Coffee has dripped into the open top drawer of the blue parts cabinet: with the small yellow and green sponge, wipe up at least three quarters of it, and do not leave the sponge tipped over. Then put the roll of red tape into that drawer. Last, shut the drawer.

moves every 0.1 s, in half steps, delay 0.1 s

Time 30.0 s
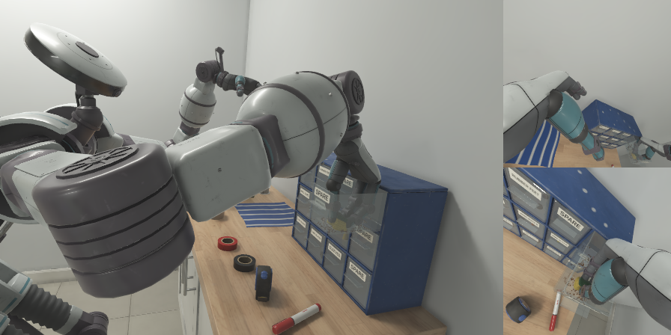C513 R553560402475595482592529527007t522539653i530567654m506565654e472532318 L505504536540541418414488451119t521514652i530370654m506370654e415578606

R487504506501502520500
R489504514512500512500
R490504520518500509500
R490504525520500508500
R492502524519500507500
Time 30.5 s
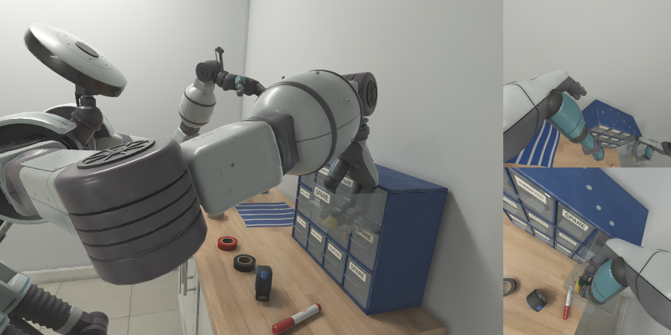C513 R550561405462592489587539528006t522539653i530566654m506565654e475531321 L505504535540541418414488451119t521514652i530370654m506370654e415578606

R494502520517500503500
R502502514514502491500
R511500508513502476500
R514498507511504468500
R513498505511504468500
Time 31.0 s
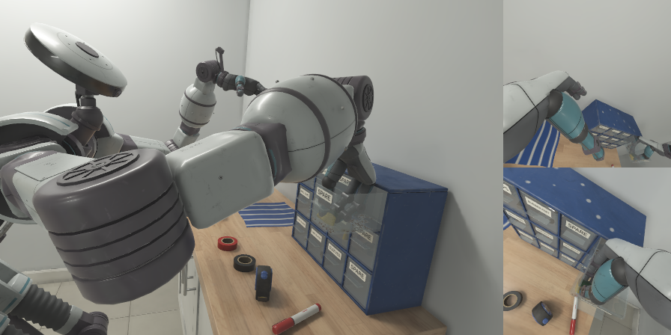C513 R551561409471596501591527532007t522539653i530567654m506565654e472534318 L505504535540541418414487451119t521513652i530370654m506370654e415578606

R512500507511504468500
R512500506513504467500
R511500504512502465500
R511500504510502466500
R511500504511504468500
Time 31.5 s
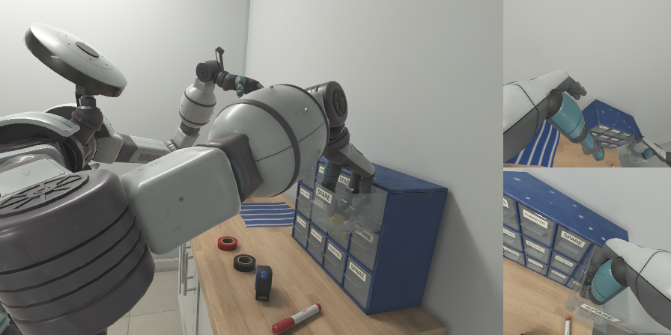C513 R556559411502599511595495530007t522539653i530567654m506565654e463539309 L505504535540541418414488451119t521513652i530370654m506370654e415578606

R513500505513504467500e462512472
R515502504512504465500
R515502504512504465500
R513504505512504465500
R512504506511502468500
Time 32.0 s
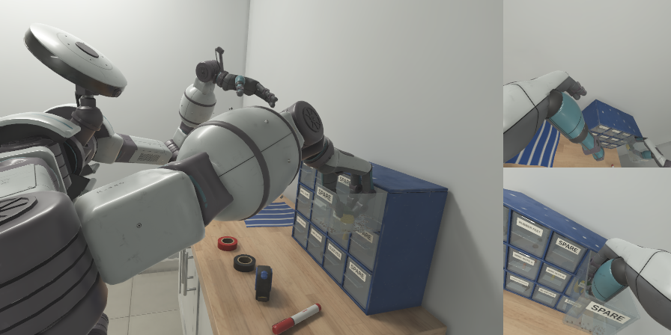C513 R561559413528594519591467525007t522539653i530567654m506565654e456542304 L505504536540541418414488451119t521513652i530370654m506370654e415578606

R512504506510502471500
R512502503508502474500
R513500494497500479500i500494498
R512500483487500486500
R513500476482500491500
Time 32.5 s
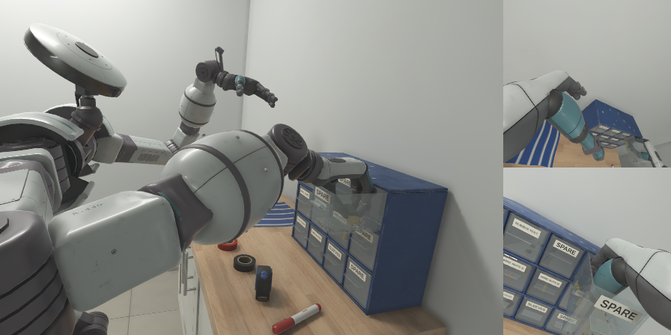C513 R563559413547585521582448523005t524539653i530567655m506561653e451545301 L505504536540541418414488451119t521513652i530370654m506370654e415578606

R515500471480500492500
R517500470483500493500
R514500473485500496500
R508500479486500509500
R501500484491502522500
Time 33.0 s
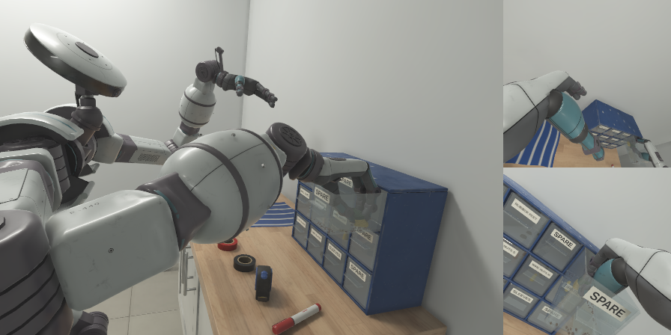C513 R565559407550586506581451532004t525539653i530567655m506561653e452545301 L505504536540541418414488451119t521513652i530370654m506370654e415578606

R497500490491504528500t497511498
R496500495490504531500m500498499e531478523
R492500497490502534500
R488500497490502534500i499493498m500496499
R485504496490504534500t500512497i499492498
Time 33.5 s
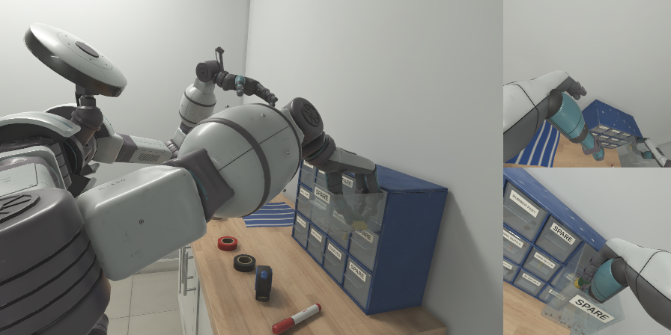C513 R561559404525597498592477532006t523540654i530567655m506565655e458540306 L505504536540541418414487451119t521513652i530370654m506370654e415578606

R486504498490504531500t500512497m500495498
R489504501494502529500m500494498
R490504503494502525500t500512497i500491497
R494504501496502515500
Rm501494498e505490506
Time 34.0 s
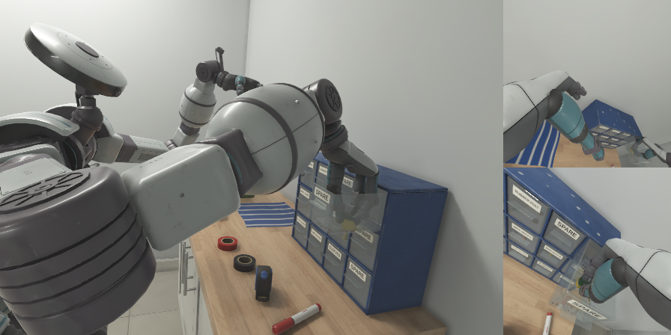C513 R558560404504600493595499531006t522540654i530567655m505564655e465537311 L506504536540541418414487451119t521513652i530370654m506370654e415578606

hold
Rt500513497i500491497
hold
R497504504503500505500m500494497
R491506509504500518500t500514496
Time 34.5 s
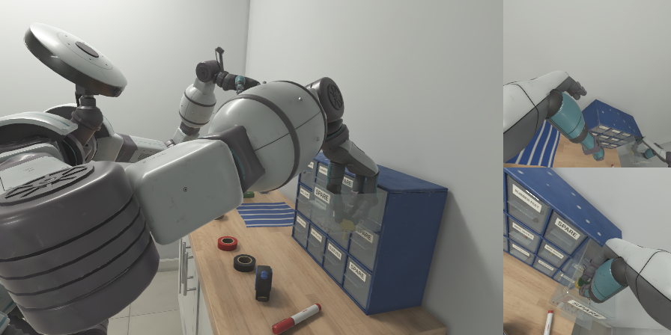C513 R558560404502600492595500531005t522539654i530566655m506564656e465536311 L505504536540541418414487451119t521513652i530370654m506370654e415578606

R486508513507500528500
R485508514504500531500
R483510510502500532500
R482510509500500533500
R482508504498500532500
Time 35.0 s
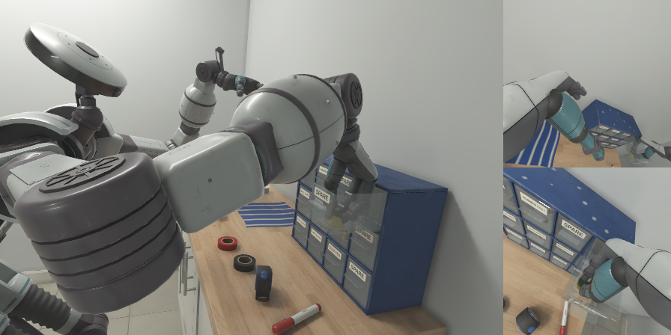C513 R553560407477597496592523531005t522539654i530565655m505563655e470534316 L505504536540541418414488451119t521513652i530370654m506370654e415578606

R485508501495500527500i499492497
R489508496493500519500e515488517
R496506491490500507500
R501504484488500499500
R503504483488500497500
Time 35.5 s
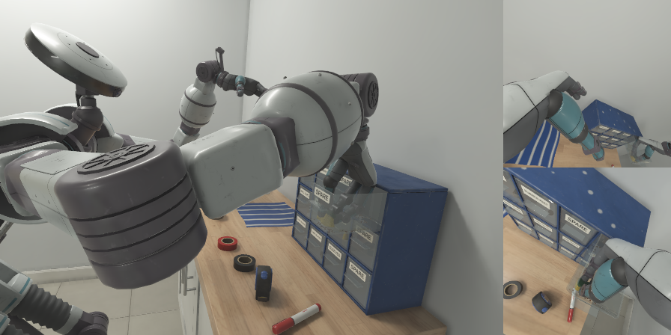C513 R550560406462592490587539529005t522539654i530565655m505562655e475532321 L505504536540541418414487451119t521513652i530370654m506370654e415578606

R505506482487500495500
R507506481485500496500
R507504481487500495500
R505504487491500495500
R505504493497500493500
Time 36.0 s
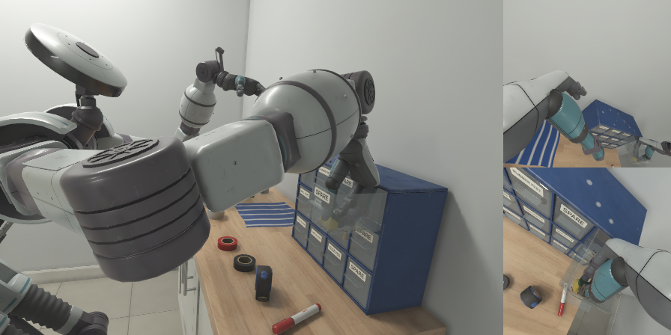C513 R551561402465591480588539525005t522539654i530565655m505563655e476531322 L505504536540541418414487451119t521513652i530370654m506370654e415578606

R512502497503498483500
R516502501507498472500
R516500501509496467500
R516500501510496466500
R514502502513496467500
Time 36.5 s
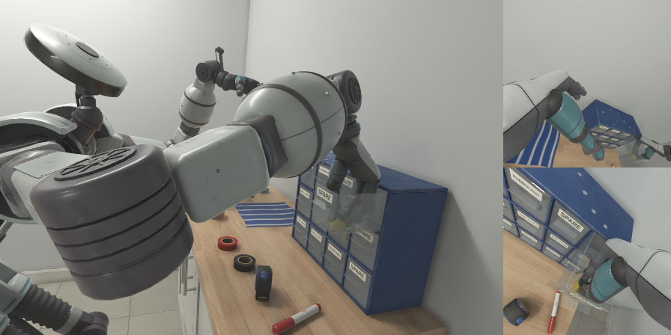C513 R555560402483597483594521528005t522539654i530565655m505563655e472533318 L505504536540541418414488451119t521513652i530370654m506370654e415578606

R513502505512498470500e463516464
R511502504511498472500e465512468
R508500503508498476500
R505502502507498486500
hold
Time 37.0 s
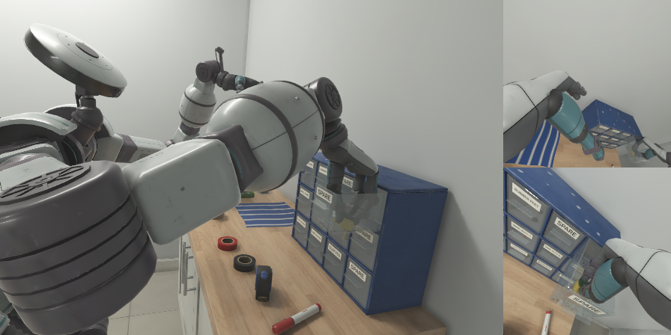C513 R558559404506599492595497531005t522539654i530565655m505563655e464536311 L505504536540541418414488451119t521513652i530370654m506370654e415578606

hold
hold
R502496504504500498500
R500484509507500501500
R498468514511500504500
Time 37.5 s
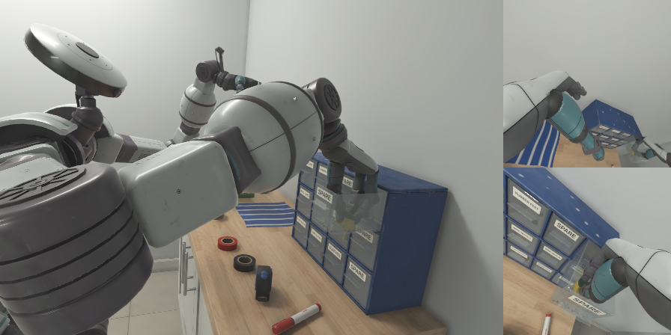C513 R558558405506600495595496531005t522539654i530565655m505563655e464536311 L505504535540541418414488451119t521513652i530370654m506370654e415578606

R499450516512500503500
R498428510509500500500
R496410506505500497500e508470512
R488400508505500491500
R481400516505502487500
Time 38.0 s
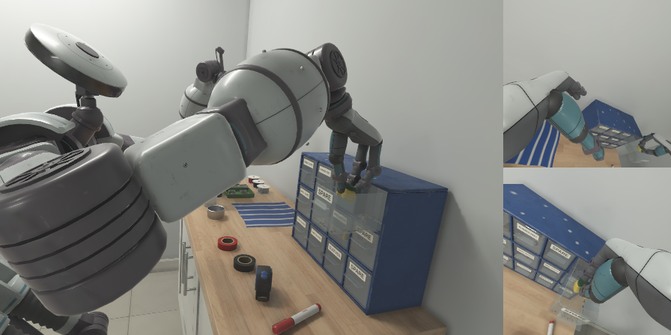C513 R557541408506600502595494531005t522539654i530565655m505563655e466532313 L506504535540541418414487451119t521513652i530370654m506370654e415578606

R459430539505502482500
R440464564507504477500
R430504576508504474500e490498494
R430534576507504477500
R434556571505504482500
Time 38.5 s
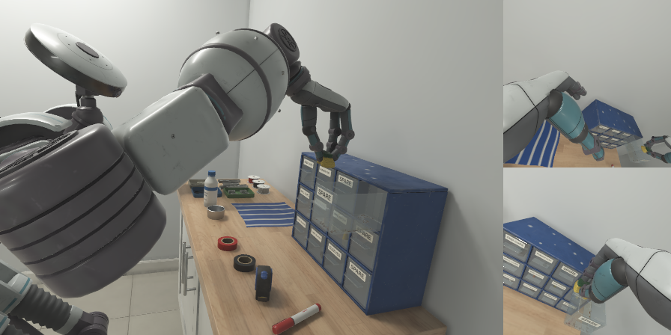C513 R543531424527596507592472527005t522539654i530565655m505563655e465529313 L505504536540541418414487451119t521513652i530370654m506370654e415578606

R440566569504504489500
R442568570502504495500
R442568570e533494533
R442568570501502502500e538490537
R441564568501504502500e547494548
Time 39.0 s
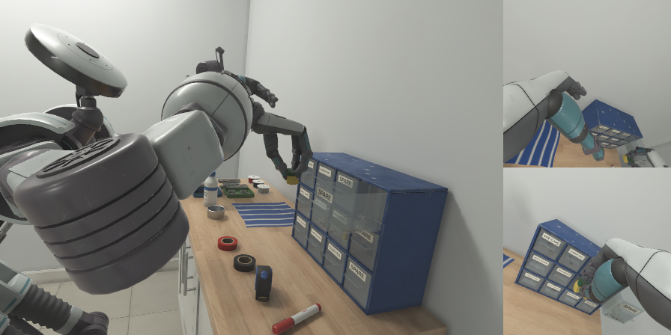C513 R529547441533594508591466523005t522539654i530565655m505563655e470530317 L506504535540541418414487451119t521513652i530370654m506370654e415578606

R441566568e553494559
R444568569499504503500e559496567
R444566569497504504500e563494581
R442564570498504505500e563494585
R442566570498504510500e562498597
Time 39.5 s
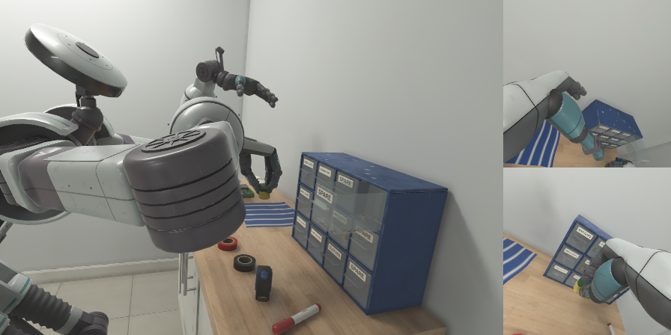C513 R514565459532594506592467520005t522539654i530565655m505563655e485529333 L506504535540541418414487451119t521513652i530370654m506370654e415577606

R444564569499504512500e559504600
R446566568496504511500e557508606
R445566566498504510500e550512614
R441566568498504505500e549522621
R441566568500504500500e540502625
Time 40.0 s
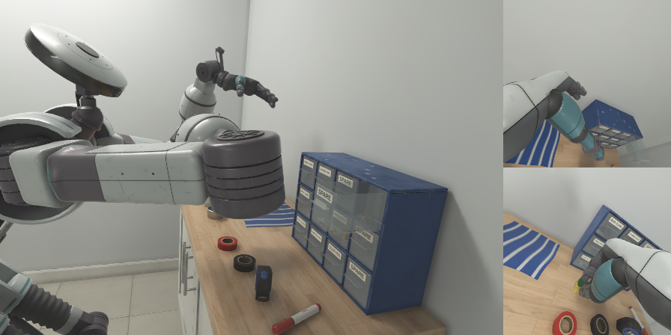C513 R497584479524597504596476516005t522539654i530565655m505563655e503531367 L506504536540541418414487451119t521513652i530370654m506370654e415577606

R445568566501504497500e526464629
R452566558500504500500e513446625
R468560540499502503500e504454591
R483558519e504488551
R495554504500500504500
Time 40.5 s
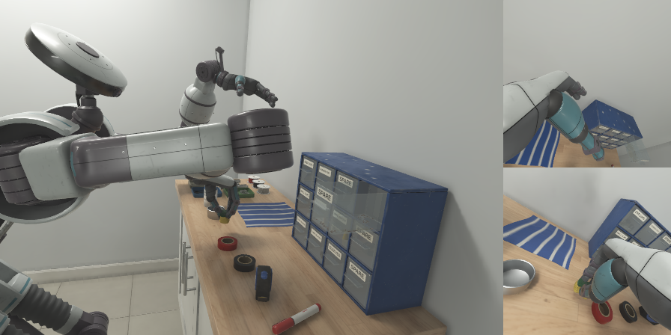C513 R487600492525597503596475513005t522539654i530565655m505563655e507523392 L505504536540541418413487451119t521513652i530370654m506370654e415577606

R503546501500500504500 L503500496
R503536501
R501526502501500502500
R500514500
hold
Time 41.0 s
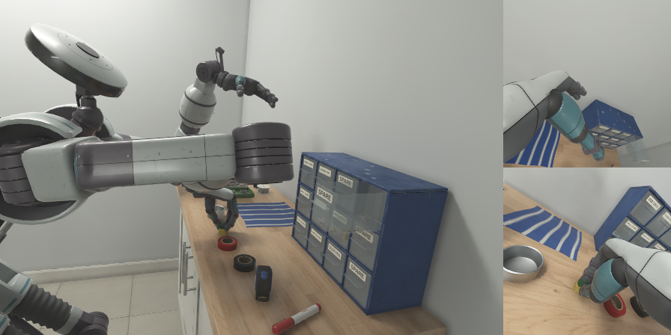C513 R487610492522597503597478513005t522539654i530565655m505563655e508530395 L505504536540541418414488451119t521513652i530370654m506370654e415578606

hold
hold
Rm501495498
Rt500508497i500500499m501503499
Rt500496499i500515501m500514500
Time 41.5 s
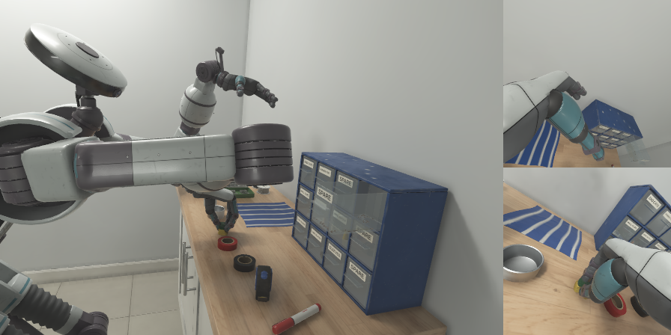C513 R487610492522597503597478513005t522539654i530565655m505563655e508530395 L506504535540541418414487451119t521513652i530370654m506370654e415578606

Rt500488499i500519501m500520500
Rt500487500i500521499m500523500
Rt499489499i500516498m501518498
Rt500495500i500507499m500508499
Rt500499500
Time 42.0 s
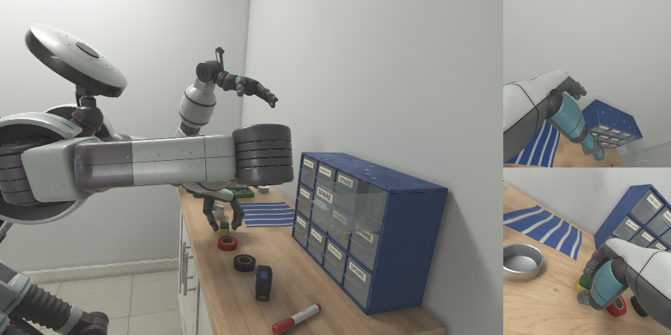C513 R487610492522597503597478513045t521525653i530590654m506591654e508530395 L506504535540541418414487451119t521513652i530370654m506370654e415578606

R500496500t500501500e497488504
R498480501i500499500m500499500
R496460500t500501500
R494442492500500496500
R496434482e489456477
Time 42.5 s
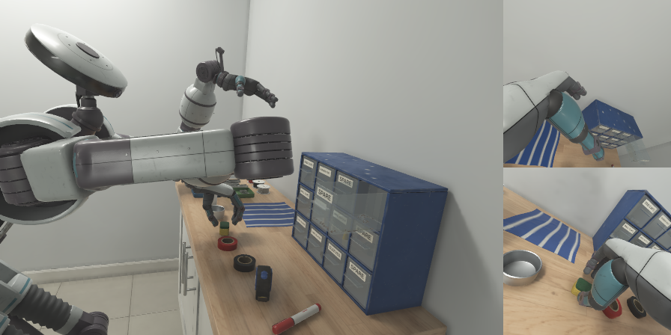C513 R486604492522597503596477513044t521526653i530590654m506590654e508527395 L506504536540541418414487451119t521513652i530370654m506370654e415578606

R503450470497494508500e484462434
R512472456493486523500e477480391
R520490440493482528500e471504361
R525498428495480527500e461516348
R529504422495478522500e452526348
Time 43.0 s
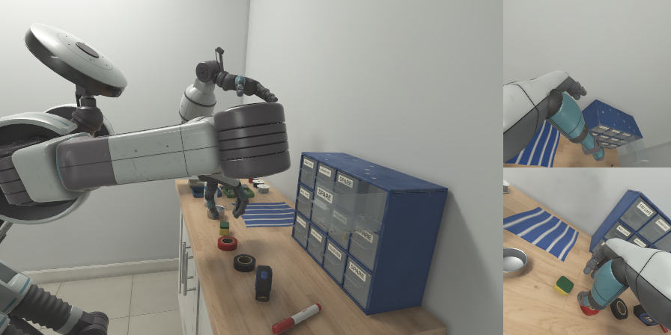C513 R488595481509600501597491524044t522526653i530590654m506590654e503520374 L506504536540541418414487451119t521513652i530370654m506370654e415578606

R528504424497480517500e446524359
R517504439497484517500
R506502457496490515500
R502500481498496510500
hold
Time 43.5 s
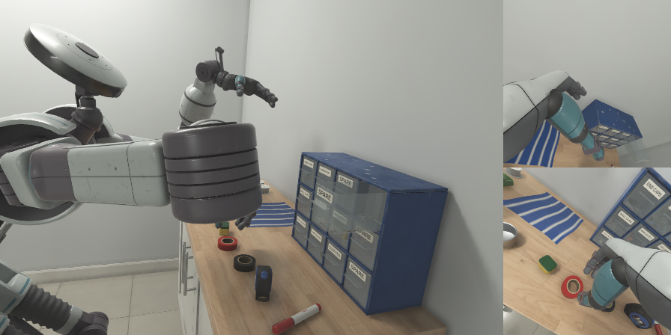C513 R492596465494600498592506538044t522526653i530590654m506590654e491526343 L506504535540541418414488451119t521513652i530370654m506370654e415578606

R500502500 L499500503
R500500500
R501502502499500498500t500501500i500499500m500499500
R506508508500500496500t500504500i500495500m500495500
R515520517503500492500
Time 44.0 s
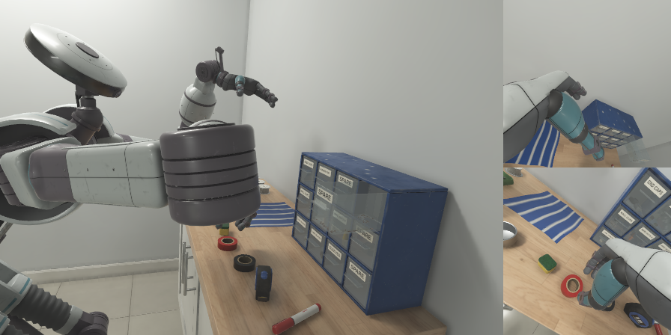C513 R492597465494600498592506538042t522527653i530589654m506589654e491527343 L505504535540541418414488451119t521513652i530370654m506370654e415578606

R521532525506500488500t500504500i500495500m500496500
R524540526507500486500t500504500i500495500m500495500
R517540516i500495500e513518518
R506538508t500504500m500496500
R502534504501500497500t500501500i500499500m501500500
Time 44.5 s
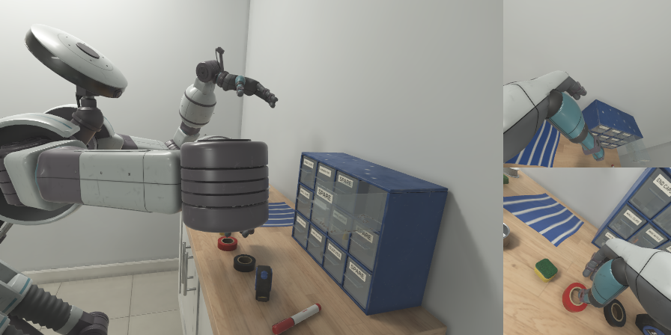C513 R497607470502600501593498538029t522533653i530581655m506582654e495532348 L506504536540541418414487451119t521513652i530370654m506370654e415578606

R501534502t500504499i500497499m500499500
R500528500t499501500i501500500
R500518500t500502500i500499500
R499508498t500505499i500497499m500498499
Rt500499500i500501500m500501500 L500500500
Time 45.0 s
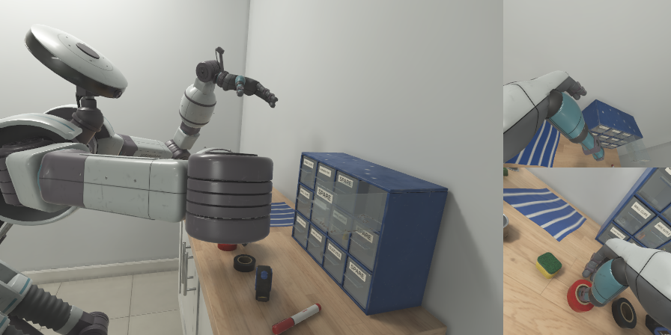C513 R497613471503600501593497538024t522536653i530579654m506581654e496536349 L506504536540541418414487451119t521513652i530370654m506370654e415578606

R500500500t500499500m500500501
Rm500501501
Rt500500501i500500501m500499501
Rt500503501i500497501m500496500
Rt500504500i500496500m500494499
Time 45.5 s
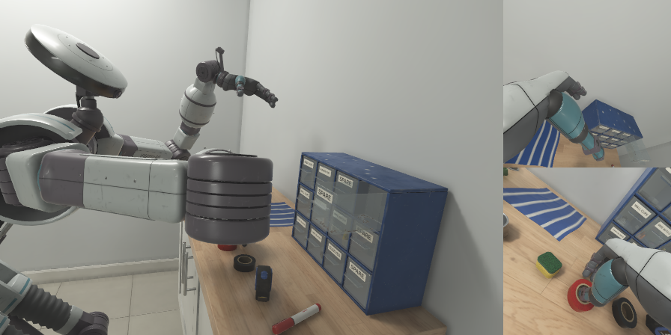C513 R497613471503600501593497538025t521535653i530580655m506581655e496536349 L506504536540541418414487451119t521513652i530370654m506370654e416578606

Rt500506500i500494500m500494500
Rt500506500i500494500m500494500
Ri500495500m500495500
Rt500505500i500494500m500494500
Rt500506500i500493500m500494500
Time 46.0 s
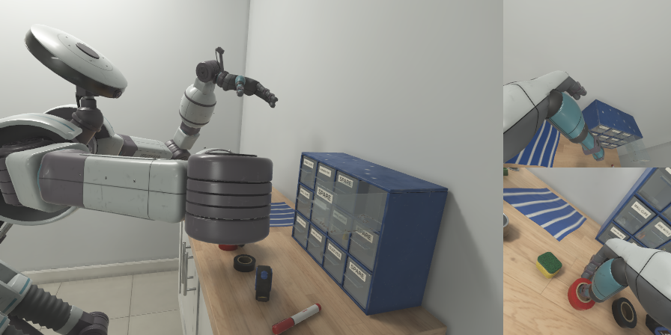C513 R497613471503600501593497538010t522542654i530573655m506572655e496536349 L506504536540541418414487451119t521513652i530370654m506370654e416578606

Rt500501500i500499500m500495500
Rt500504498i500496498m500499499
Rt501509497i499494497m500499498
Rt501514496i499491497m500498498
R500498500t501514496
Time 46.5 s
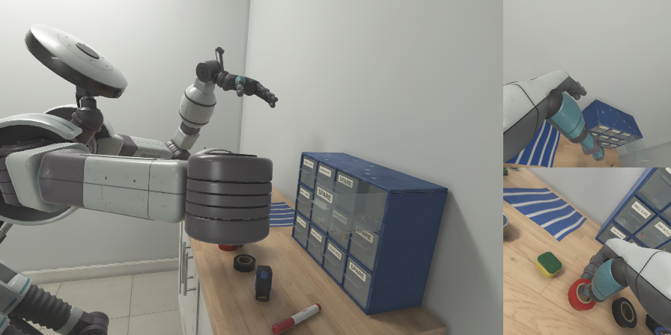C513 R497613471503600501593497538007t521543654i530571655m506569654e496536349 L506504536540541418414487451119t521513652i530370654m506370654e416578606

R499482498m500496498
R499462498i500491497e493472495
R503440492501500497500e485460483
R508424485502500495500
R524418466505502491500
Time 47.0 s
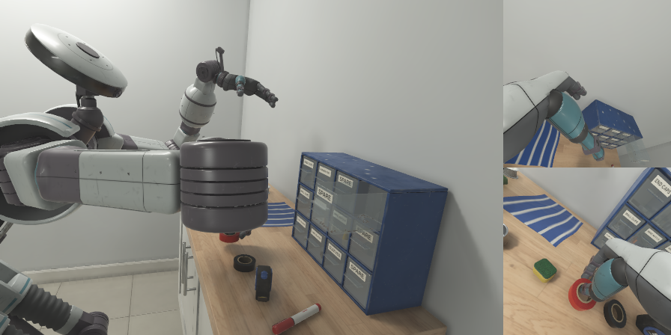C513 R498603469505600502593495538006t521544653i530571655m505569654e494531347 L506504536540541418414487451119t521513652i530370654m506370654e415578606

R540416450505502487500e449482427
R548416442505502487500e442486421
R548416442507502486500e438488425
R548418444507502481500
R547418445508502479500
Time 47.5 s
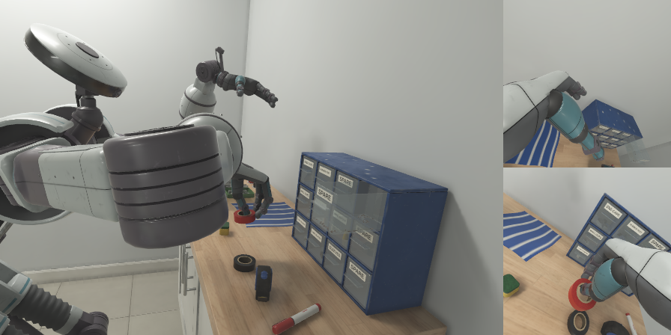C513 R509581456517598507592482535006t521544653i530571655m505569654e481526329 L506504535540541418414487451119t521513652i530370654m506370654e415578606

R548418442508502480500
R549418441507502481500e440506444
R550418443503504488500e454512455
R549416445e466518465
R551418445501502497500e467508473
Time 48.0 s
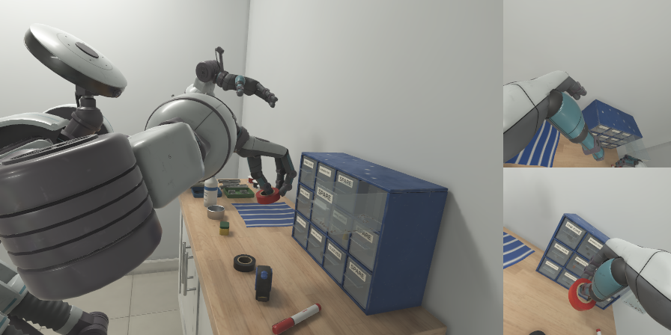C513 R522558441531594511589467532006t521544653i530571655m505569654e466529313 L505504535540541418414488451119t521514652i530370654m506370654e415578606

R551418445502502499500e475506481
R551416445500502500500e485506487
R553418444500502500500
R556426440498504501500
R561438433497504504500
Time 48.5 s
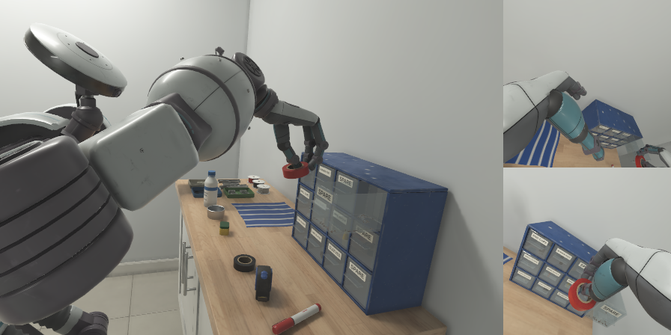C513 R536536425531594511589467531006t521544653i530571655m505569654e460531308 L506504535540541418414488451119t521513652i530370654m506370654e415578606

R568456430496502511500
R573478430493502519500
R566504448492502524500
R552524471491502527500e528480526
R537528485490500525500
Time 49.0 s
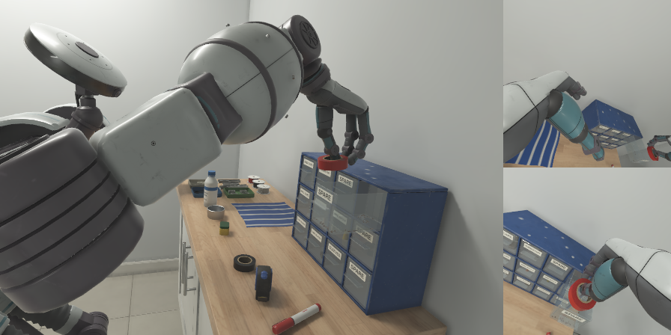C513 R553530409516599506594483530006t521544653i530571655m505569654e461530309 L506504535540541418414488451119t521513652i530370654m506370654e415578606

R524520491493500517500
R513512496495500509500
hold
hold
hold
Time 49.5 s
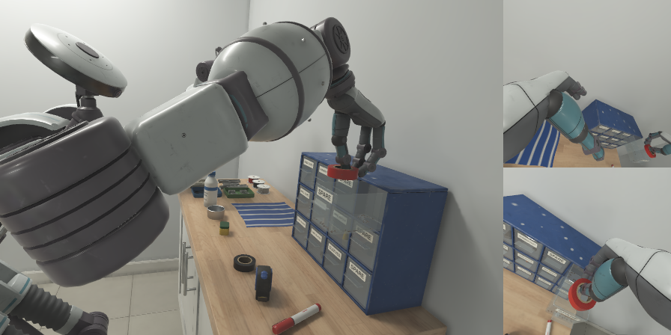C513 R557534407504600501595495531006t521544653i530571655m505569654e466527314 L506504535540541418414488451119t521513652i530370654m506370654e415578606

R504518505500502500500
R509540505499502503500
R508566503
R504580500
R500580500e485522483
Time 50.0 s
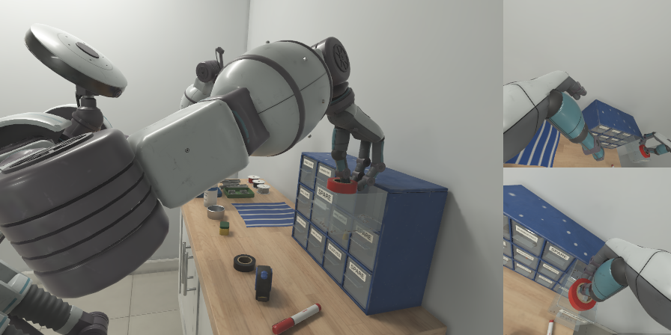C513 R558546408503600501595497530006t521544653i530571655m505569654e466531313 L506504536540541418414487451119t521513652i530370654m506370654e415578606

R497570499
R497564499
R507558501
R507532501
R500516500
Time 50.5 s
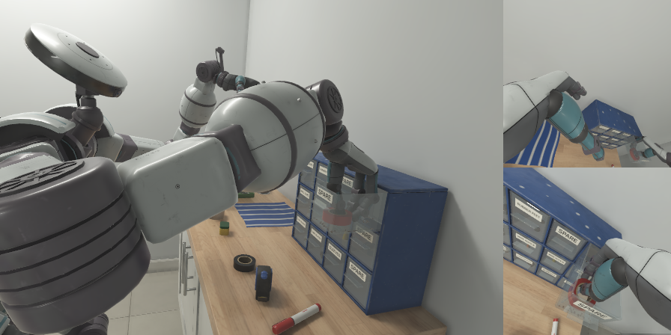C513 R558560408504600501595496530006t521543654i530571655m505568654e463535310 L506504536540541418414487451119t521514652i530370654m506370654e415578606

R498506501
R500502500499498503500
hold
R500502500501500502500
hold
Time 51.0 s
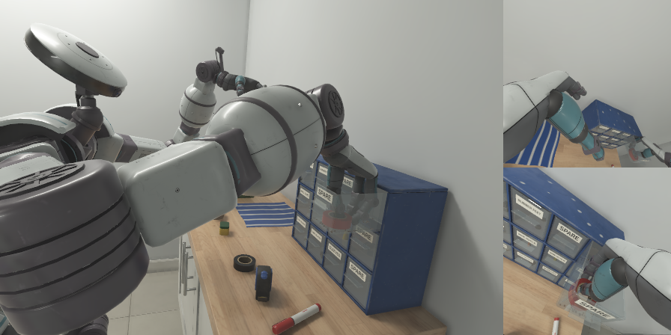C513 R558561408503600501595497531006t521544653i530571655m505569654e463535310 L506504536540541418414487451119t521514652i530370654m506370654e415578606

R500502500t501509498i499493498m501497499
Rt500503499i500498499m500499499
Rt500499500i500501500m500501500
hold
Rt500499500i500501500m500501500
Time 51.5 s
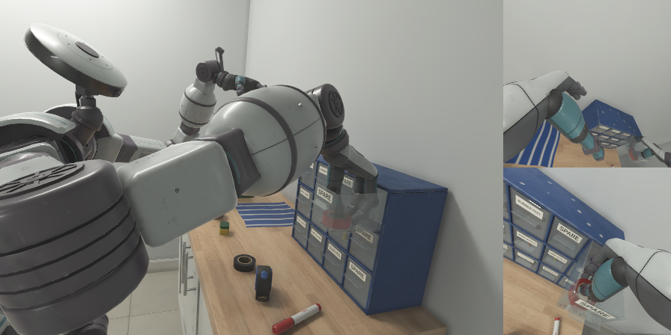C513 R558561408503600501595497531008t521543654i530572655m505570654e463535310 L505504536540541418414487451119t521514652i530370654m506370654e415578606

Rt500499500i500501500m500501500
Rt500496500i500503500m500503500
Rt500492500i500508499m500509500
Rt500492500i500506499m500510500
Rt500492500m501510500
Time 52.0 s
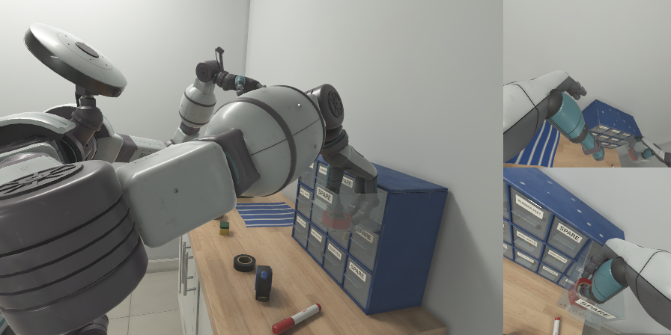C513 R557561407503600501595497531017t521540653i530578654m505575654e463536310 L505504535540541418414488451119t521514652i530370654m506370654e415578606

R503498501t500493500i499500500m501509500
R504490503t500493501i500499500m501507501
R504476503m500507501
R498454501m500506502
R494430501
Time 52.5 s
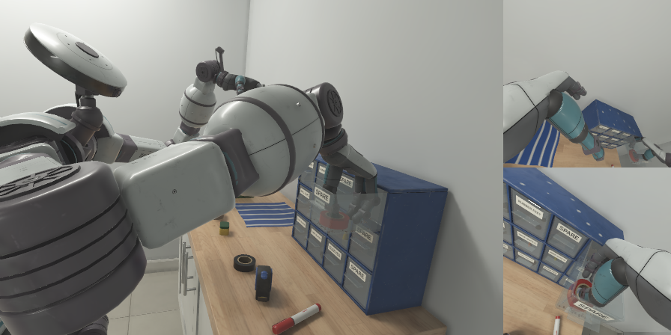C513 R557560407502600502595497530024t521534653i530578654m506578653e463536310 L506504535540541418414488451119t521514652i530370654m506370654e415578606

R494402501t500498500e508468512
R496388502500498496500t500503500m499508502e510460515
R480398496501498493500t500505500m499503501
R455420488503500488500m500496500
R423454479505500482500m500495499
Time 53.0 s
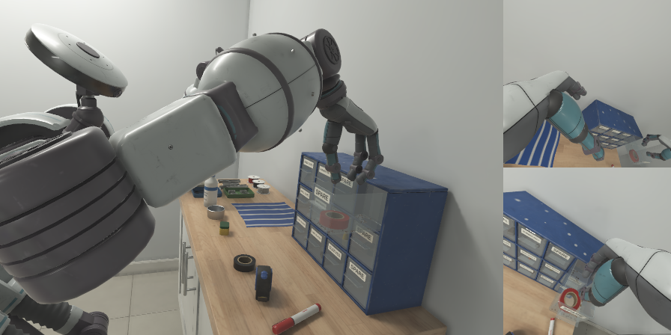C513 R553536406507600503595493531025t521536653i530578654m506584655e463529311 L506504536540541418414487451119t521514652i530370654m506370654e415578606

R400484472507500477500
R393506471508500474500m500498500
R399522473508500476500m500499500
R424552481508498480500
R452582487507498483500
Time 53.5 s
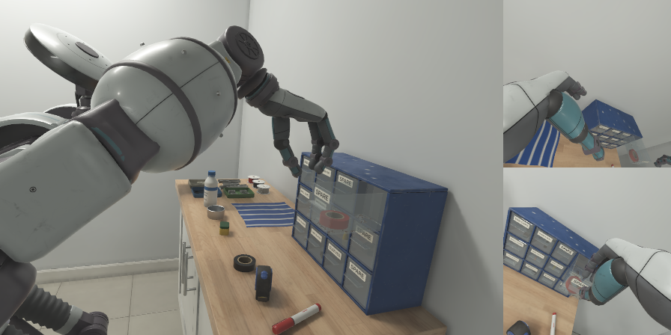C513 R527537400530595509590468529021t521537653i530578654m506579655e438542294 L505504536540541418414488451119t521514652i530370654m506370654e415578606

R474602492507500486500
R488606497506500488500
R496594500504500489500
R504574503503500492500
R511542504
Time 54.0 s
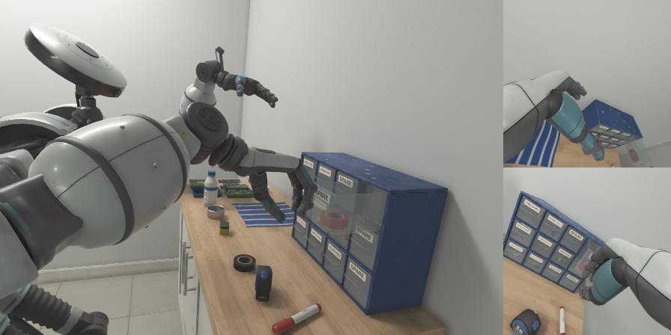C513 R524560399540591513586458528021t521537653i530578654m506578654e423550289 L506504535540541418414487451119t521514652i530370654m506370654e415578606

R519516507
R521504508
R524500508
R528500509
R532500511
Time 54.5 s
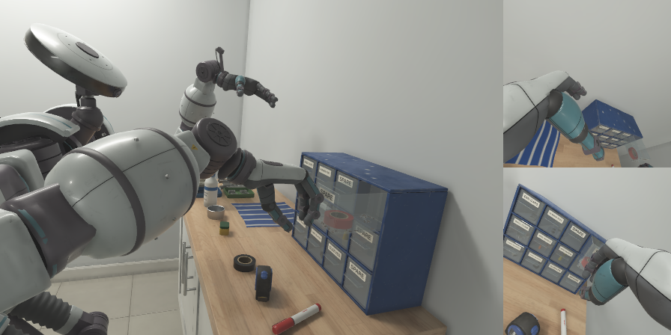C513 R530564401541590513586457527021t521537653i530578654m506578654e425550289 L506504536540541418414488451119t521514652i530370654m506370654e415578606

R536500511
R540500514
R544500514
R544500514
R544500512
